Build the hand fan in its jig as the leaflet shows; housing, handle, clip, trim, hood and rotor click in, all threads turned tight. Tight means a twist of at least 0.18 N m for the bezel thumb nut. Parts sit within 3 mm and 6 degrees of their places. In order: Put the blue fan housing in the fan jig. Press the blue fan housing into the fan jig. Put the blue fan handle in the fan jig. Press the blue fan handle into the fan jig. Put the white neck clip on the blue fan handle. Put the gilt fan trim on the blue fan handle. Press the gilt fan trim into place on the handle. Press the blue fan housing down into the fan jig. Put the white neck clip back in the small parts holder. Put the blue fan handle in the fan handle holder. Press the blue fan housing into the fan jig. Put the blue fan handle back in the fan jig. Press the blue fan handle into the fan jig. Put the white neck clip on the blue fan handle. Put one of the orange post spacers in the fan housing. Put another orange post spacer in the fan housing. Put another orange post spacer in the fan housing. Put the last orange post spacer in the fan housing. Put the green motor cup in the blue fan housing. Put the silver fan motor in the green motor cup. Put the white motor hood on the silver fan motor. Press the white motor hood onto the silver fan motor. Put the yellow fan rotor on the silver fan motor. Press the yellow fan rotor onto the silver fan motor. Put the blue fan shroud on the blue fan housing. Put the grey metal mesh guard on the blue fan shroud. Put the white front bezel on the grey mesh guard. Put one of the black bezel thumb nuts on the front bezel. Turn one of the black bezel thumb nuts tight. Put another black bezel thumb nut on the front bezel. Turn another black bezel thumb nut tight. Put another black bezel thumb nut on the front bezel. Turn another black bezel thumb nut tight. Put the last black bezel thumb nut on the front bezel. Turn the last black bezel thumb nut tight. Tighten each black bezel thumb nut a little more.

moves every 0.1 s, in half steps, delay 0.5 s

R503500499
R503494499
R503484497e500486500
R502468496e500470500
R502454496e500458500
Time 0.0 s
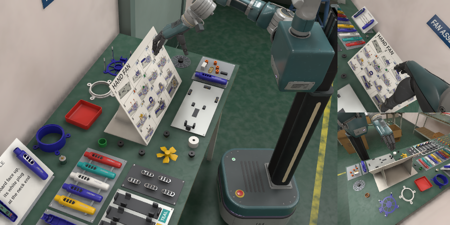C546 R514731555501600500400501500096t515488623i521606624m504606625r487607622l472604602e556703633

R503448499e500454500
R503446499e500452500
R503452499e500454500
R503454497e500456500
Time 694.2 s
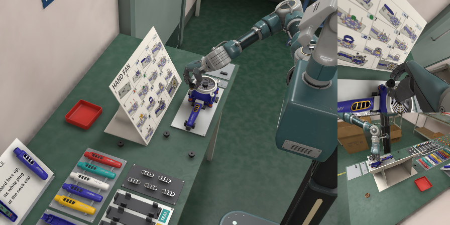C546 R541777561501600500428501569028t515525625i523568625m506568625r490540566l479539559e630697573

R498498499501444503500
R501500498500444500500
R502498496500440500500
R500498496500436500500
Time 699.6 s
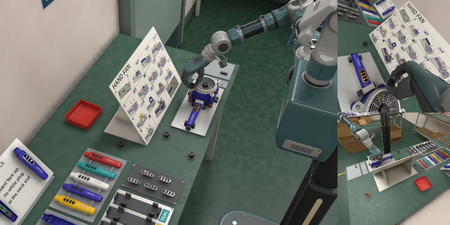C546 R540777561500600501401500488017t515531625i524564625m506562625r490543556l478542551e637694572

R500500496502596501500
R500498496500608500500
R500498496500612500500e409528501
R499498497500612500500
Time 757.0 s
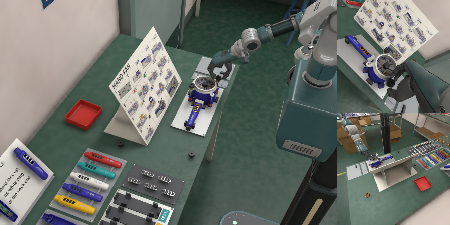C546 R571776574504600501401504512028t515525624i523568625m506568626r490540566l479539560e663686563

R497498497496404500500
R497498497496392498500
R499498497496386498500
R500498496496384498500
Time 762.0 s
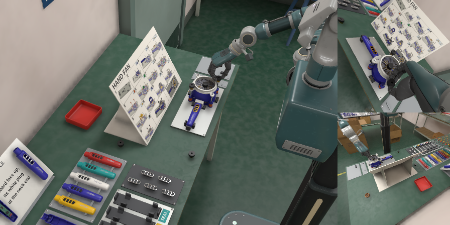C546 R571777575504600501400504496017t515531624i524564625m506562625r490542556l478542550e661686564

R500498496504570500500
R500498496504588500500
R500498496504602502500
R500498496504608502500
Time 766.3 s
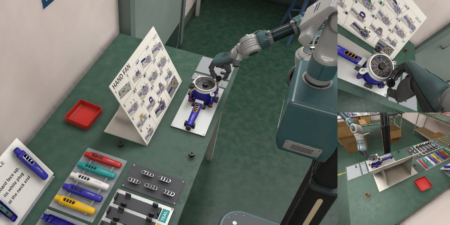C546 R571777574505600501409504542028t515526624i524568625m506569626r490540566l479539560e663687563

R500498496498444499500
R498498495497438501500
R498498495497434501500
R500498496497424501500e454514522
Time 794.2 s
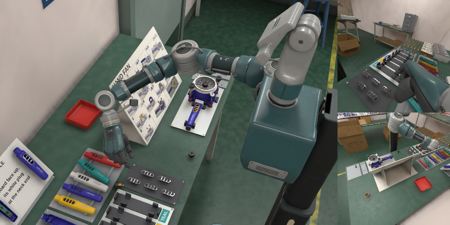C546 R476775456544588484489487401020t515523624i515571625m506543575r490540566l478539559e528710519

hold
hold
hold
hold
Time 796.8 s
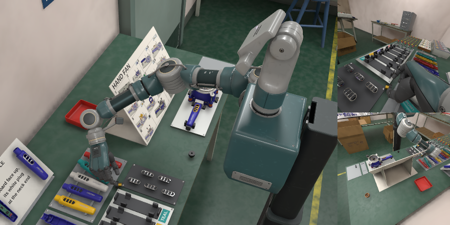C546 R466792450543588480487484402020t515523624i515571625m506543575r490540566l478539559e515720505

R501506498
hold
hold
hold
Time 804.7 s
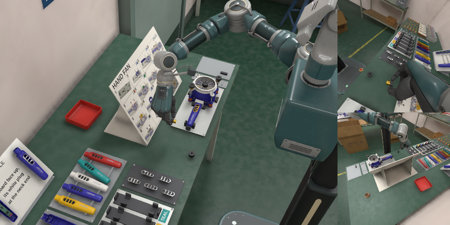C546 R517767501526596504463514408010t515530624i515564625m507545563r490542556l478541551e577691561

R529500560528518521500
R529500560528518521500
R527500559526518522500
R527502559525518523500
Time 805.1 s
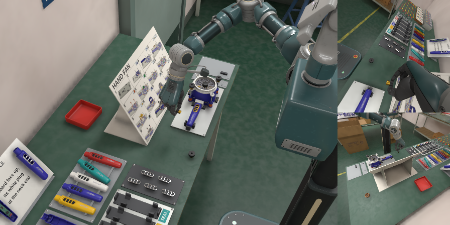C546 R522767514517596520449526418010t515530624i515564625m507545563r490542556l478541551e587683566

R529502560524518525500
R527502559524516525500
R527500559526516526500e572534509
R527500559526516526500
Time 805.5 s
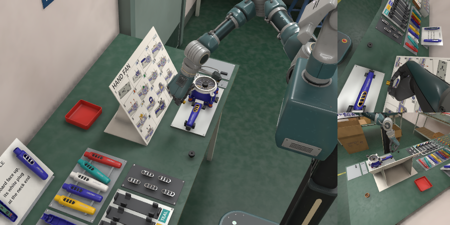C546 R528767528507593537435533431010t515530624i515564625m507545563r490542556l478541551e599680570

R529500560523516527500
R528500562523514529500
R527504559523514529500
R527504559523512529500
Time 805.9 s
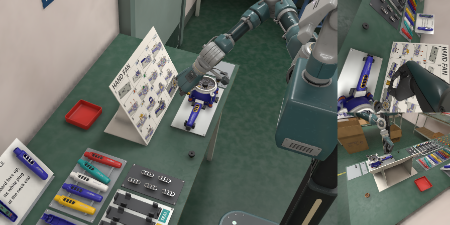C546 R533767541498586552422530446010t515530624i515564625m507545563r490542556l478541551e613684573

R526502561523512529500e547508492
R528502562522512531500
R526502561521510533500
R527506559520510530500
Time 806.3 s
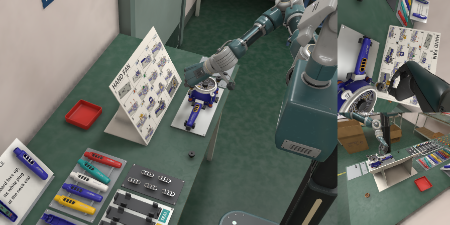C546 R539767555489574566411522460010t515530624i515564625m507545563r490542556l478541551e627690574

R522512551517508527500
R516520539515504521500
R509522521510502513500
R504520506
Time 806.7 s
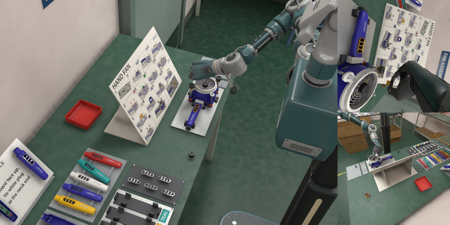C546 R544768568482560578405508471010t515530624i515564625m507545563r490542556l478541551e637692572

R501512498
hold
hold
hold
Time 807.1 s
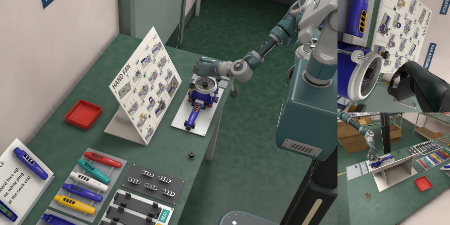C546 R549770580476546585403493477010t515530624i515564625m507545563r490542556l478541551e640694571

hold
hold
hold
R501496498
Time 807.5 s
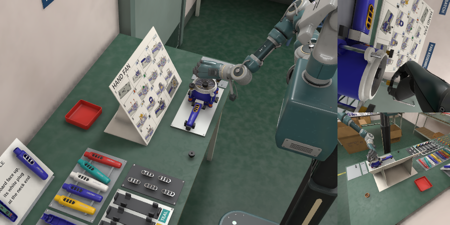C546 R549773581476544586403492477010t515530624i515564625m507545563r490542556l478541551e638695572

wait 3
R502500496497500501500
R502502496496500500500
R502502496496500498500
R502502496497500497500
R502504496496500498500
R502504496
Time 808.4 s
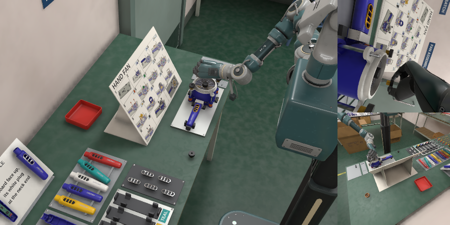C546 R549773581476544586403492477010t515530624i515564625m507545563r490542556l478541551e639695572

hold
R502500496
hold
hold
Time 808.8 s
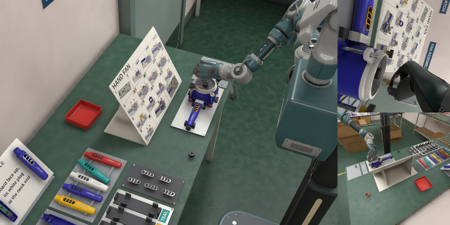C546 R549774581476547585403492477010t515530624i515564625m507545563r490542556l478541551e639695572

hold
R500500500
R500502500
R500504500
R501506498
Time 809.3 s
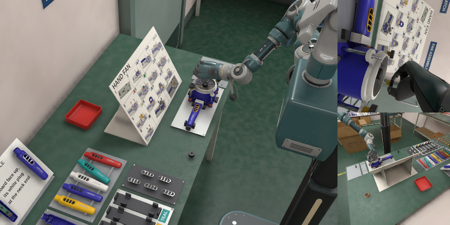C546 R550774580476548585403492477010t515530624i515564625m507545563r490542556l478541551e639695572

R501506498
R501504498
hold
R502500496
hold
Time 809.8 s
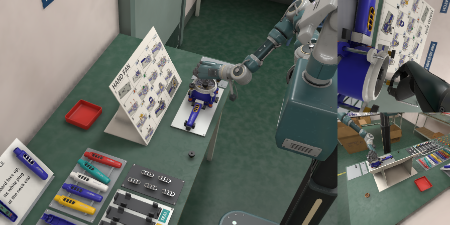C546 R549775581476548585403492477010t515530624i515564625m507545563r490542556l478541551e638695572

hold
hold
R501502498
R501506498
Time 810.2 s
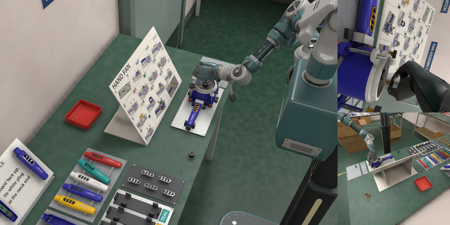C546 R549776581476548585403492477010t515530624i515564625m507545563r490542556l478541551e638696572

R501508498
R501506498
R501504498
hold
hold
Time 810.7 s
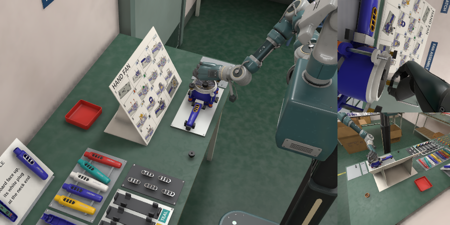C546 R549777581476548585403492477010t515530624i515564625m507545563r490542556l478541551e637696572

hold
hold
Rt500505499i501495499
Rt501500500i500499500
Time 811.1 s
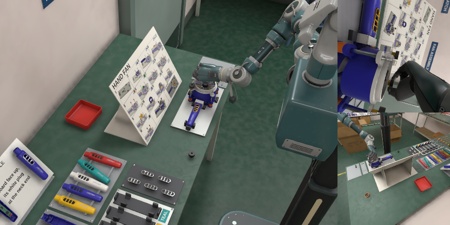C546 R550778581476548585403492477010t515530624i515564625m507545563r490542556l478541551e636697572

Rt500499500i500501500
Rt500499500i500502500
Rt500498500i500502500
R501498498t500497500i500503500
Rt500493500i500505500m500499504r500500503l500499503
Rt500495500m500500506r500499504
Rm500500506r500497505l501498504
Rt500499500m500500506r500499505l501499505
Rm500499505r500500504
Rr500501503
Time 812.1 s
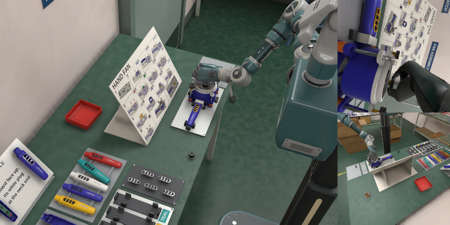C546 R549778581476548585403492477014t515527624i515568625m507545563r490542556l478541551e636697572

Rr500500502l500500502
Rr500500502
hold
R502486496
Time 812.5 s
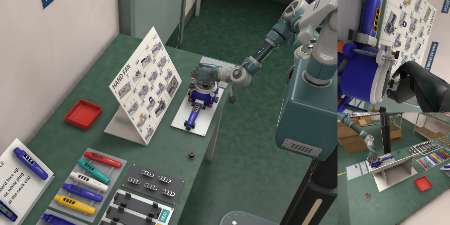C546 R549778581476548585403492477021t515522624i515572625m507544570r490540562l479539556e636697572

R502460496m500501501
R501442498498498495500
R500438500497494488500
R500450500494490482500
R500472500492486477500
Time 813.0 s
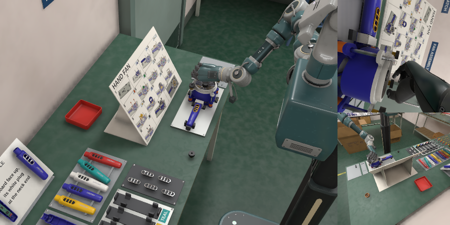C546 R549778581476548585403492477021t515522624i515572625m507543573r490540566l479539560e636697572

R500488500490484472500
R500496500491482470500
R500496500490482472500
R500496500490480472500
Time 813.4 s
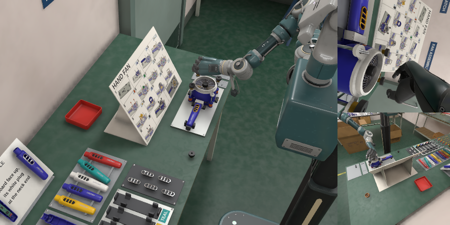C546 R550769581477550583403496476021t515522624i515572625m507544574r490541566l479539560e644693570

R502494501487480473500
R502496501487480473500
R502496501489480474500
R500496500489478474500
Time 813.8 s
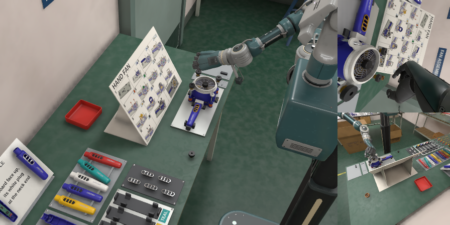C546 R549765581478559577407511465021t515522624i515572625m507544574r490541566l479539560e651690568

R501496498489476476500
R499496497489476476500
R499496497489476476500
R500496500486474477500
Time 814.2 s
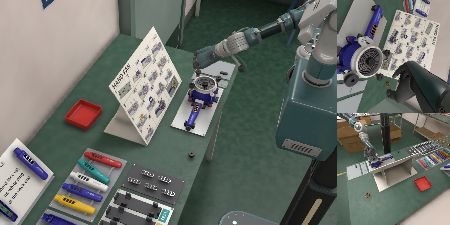C546 R549765582480569569416525451021t515522624i515572625m507544574r490541566l479539560e652690568

R500496500486474477500
R500496500487474479500
R500496500489474480500
R500496500488474482500
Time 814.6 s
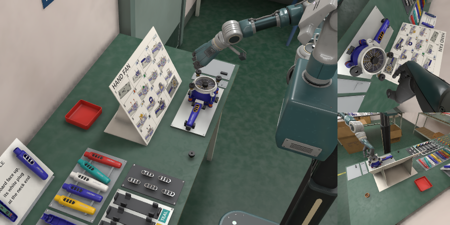C546 R549765582483578560430534437021t515522624i515572625m507544574r490541566l479539560e649690569

R500496500486474481500
R500496500486472481500
R500496500486472481500
R502496501487472484500
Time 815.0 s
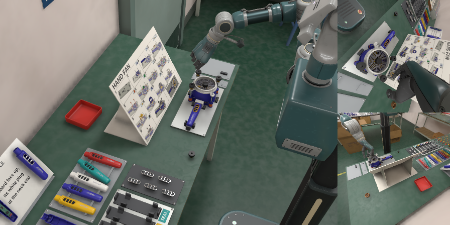C546 R549764582486586549449536422021t515522624i515572625m507544574r490541566l479539560e643690571

R502496501487472486500
R501498503487472486500e453498504
R499498502485470485500
R497496501486470487500
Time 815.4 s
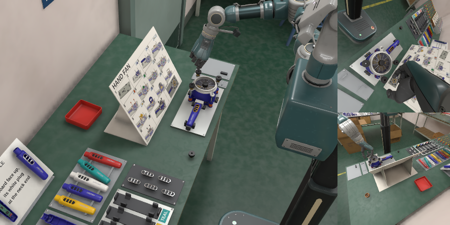C546 R549764582489592538470534411021t515522624i515572625m507544574r490541566l479539560e635690573

R500496500485470489500
R502496501485472489500
R500496500485472489500
R500498500484470491500
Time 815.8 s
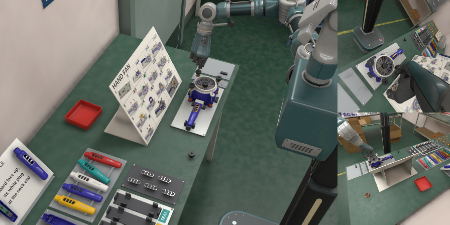C546 R549764582492596526493526404021t515522624i515572625m507544574r490541566l479539560e626691574

R500498500486472492500
R502498501488476493500
R500498500492484494500
R501498498494490498500
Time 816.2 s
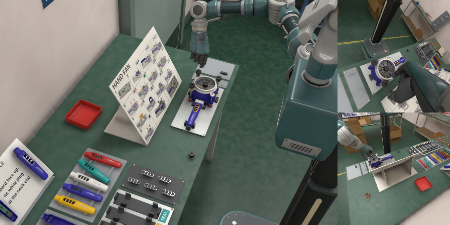C546 R549763583496599514515514402021t515522624i515572625m507544574r490541566l479539560e617691574

R501498498498494499500
hold
hold
R502498496500500500500
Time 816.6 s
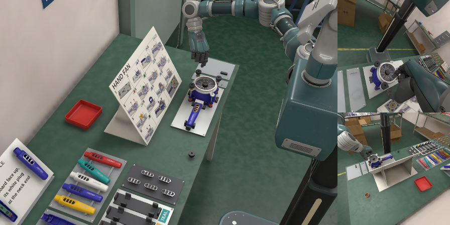C546 R549763583500600503535503406021t515522624i515572625m507544574r490541566l479539560e608693573

hold
Rt500499501i500502501
Rt500492502i501510502m499500512
Rt500480501i502521501m498511532
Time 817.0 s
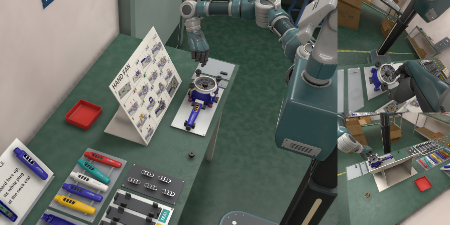C546 R549763583501600500540500408021t515522624i515572625m507544574r490541566l479539560e605694572

Rt500472499i504525499m497542547
Rt501475497i507522497m499553537
Ri507513497m502544517
Rm502527502
hold
Ri500501500
hold
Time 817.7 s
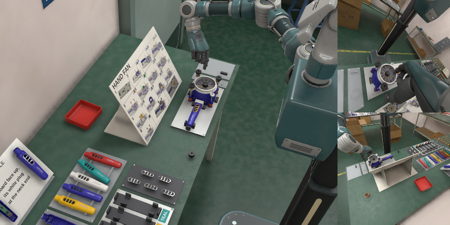C546 R549763583501600500540500408056t515503626i517593627m505556609r490541566l479539560e605694572

hold
hold
hold
hold
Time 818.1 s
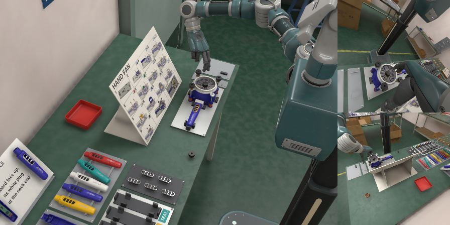C546 R549763583501600500540500408096t516489623i524605624m506604626r490541566l479539560e605694572

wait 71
R502508496500490500500t500504501i500496501m500499500
R502518496500478500500t500512501i500489501m500493500
R502528496500470500500t499517501i500485501m500488500
R501530498500466500500t499514500i500487500m500488500e469506491
R501526498502468501500t500513500i500488500m500488500
R499518497501474503500t500514500i500488500m500488500
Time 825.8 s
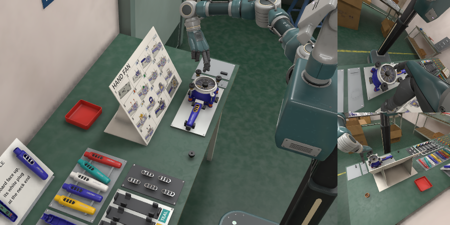C546 R549763583501600500540500408096t515488623i524606624m506606625r490541566l479539560e605694572

R502514496500484500500t500514500i500488500m500488500
R503508497500490500500t500512500i500488500m501488500
Rt500508500i500490500m501488500
R502500496t500501500i500495500m500490500
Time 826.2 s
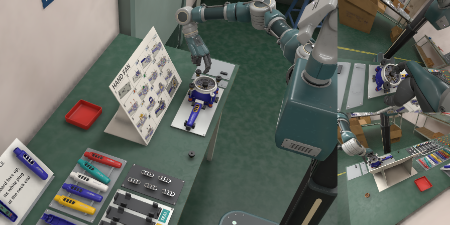C546 R549769583501600500559499419071t515506624i523589625m506593625r490541566l479539560e601695571

Rt500502500i500497500m500495500
Rt500501500m500499500
Rt501506499i500496499m500498499r500500498l500500498
Rt500499500i500499500m500499500r499500500l500501500
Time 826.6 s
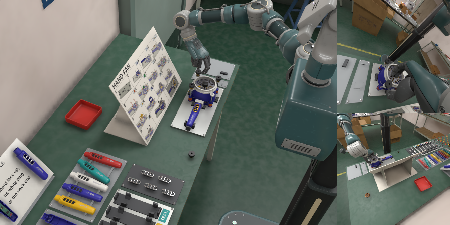C546 R549772583500600500568500427040t515521624i523574625m506578625r490541566l479539560e598696570

Rt500503500i500498500m500497500
Rt500499501i500502501m500500501r500500501l500500501
Ri500501500
hold
Rt500499500
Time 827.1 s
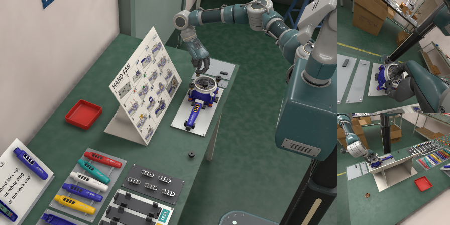C546 R549772583500600500568500426030t515525624i523569625m506571625r491541566l479539559e598696570

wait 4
R502512496
R502524496
R502528496
R502520496
hold
hold
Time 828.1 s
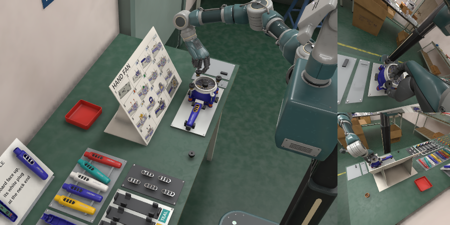C546 R549772583500600500568500426030t515524625i524569625m506570626r490541566l478539560e598696570

hold
R501500498
Rt500504500i500498500m500496500
Rt500506500i500496500m500494500
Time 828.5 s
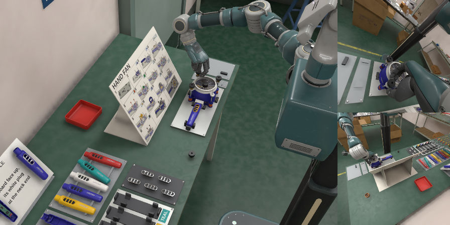C546 R549777583500600500568500426030t515524625i524569625m506570626r490541566l478539560e597699570

Ri500496500m500494499
Rt500505499i500496500m500494499
Rt500502500i501500500m500499500
Rt500505499i500498500m500497499
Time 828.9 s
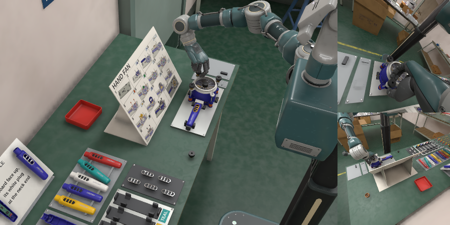C546 R549778583500600500568500426030t515524625i524569625m506569626r490541566l478539560e597699570

Rt501510497i499496499m500495498r500500497l501500497
Rt501514496i499493498m499493497
R502498496500502500500r500500497
R502498496500516500500t501514496i499493498m500492497r500500497l501500497
R502496496500534500500t501510498i499495499m500495499
R503496497502560501500r500500497
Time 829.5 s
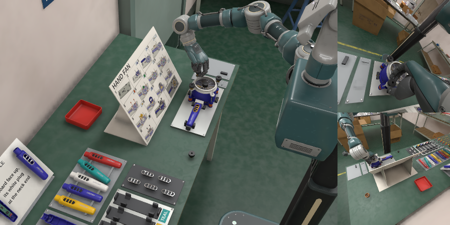C546 R549778583500600500568500426020t515530625i524565626m507564626r490541566l478539560e597699569

R503496499500582500500t501510497r500500497l500500498e541500511
R503498499499600502500m500495498l500500498
R503498499499610502500t502511497r500501497l500501498
R503496499500614500500t502512496i499494498m500494497
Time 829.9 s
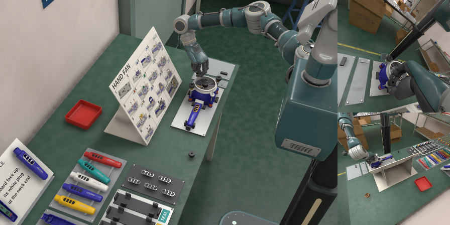C546 R548778583500600500562500422018t515531624i524564625m506563625r490540562l479539556e597699570

R503496499500614500500t503514496i499493498l500501499e599478507
R502496496502614501500m500493497r499501499l500501499
R502496496501612503500
R502496496501600503500i498493498r499501499l500501499
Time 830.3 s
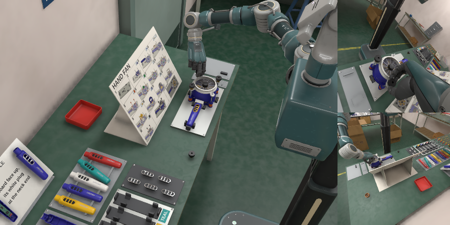C546 R549778583500600500506500400018t514531624i524564625m506563626r491540559l479539553e606699572

R503496497501586503500r500502499
R503496497502578501500
R502496496500568500500
R502496496500558500500
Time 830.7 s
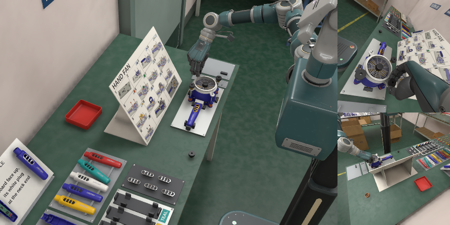C546 R549778583501600500432501427017t515531624i524564625m506563625r490542557l479541551e627695573

R502496496500552500500
R502496496500552500500
R502496496500552500500
R500496496502554501500
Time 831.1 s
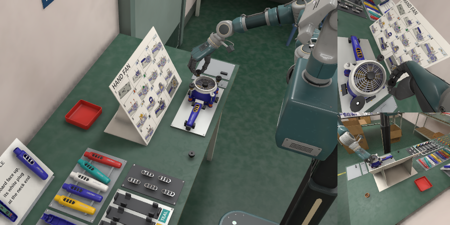C546 R549778583501600500402501480018t515531624i524565625m506563625r490543556l478542551e641692571

R500496496502556501500
R500494496501556503500
R502496496500564500500
R501494498500582500500
